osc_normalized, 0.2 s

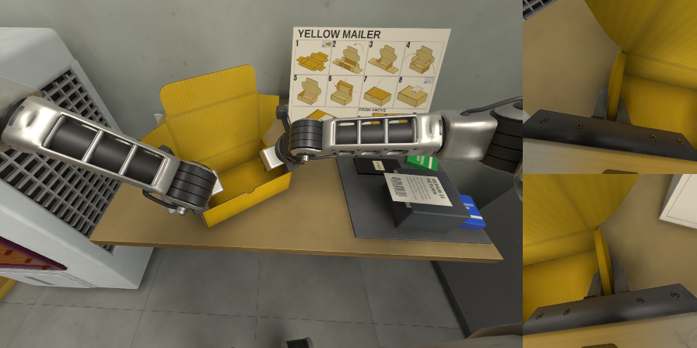R 516 -77 23, 54 22 -81, 40 -92 2, 13. L 422 123 22, 52 23 -82, 41 -91 1, 9. Base. Head -6 50. Camera 111 -8 449, 64 -7 -76, -11 -99 0

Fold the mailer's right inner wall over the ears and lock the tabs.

[0.000, 0.000, 0.000, 0.000, 0.000, 0.000, 0.77, 0.000, 0.000, 0.000, 0.000, 0.000, 0.000, 1.00, 0.000, 0.000, 0.000, 0.000, 0.000]
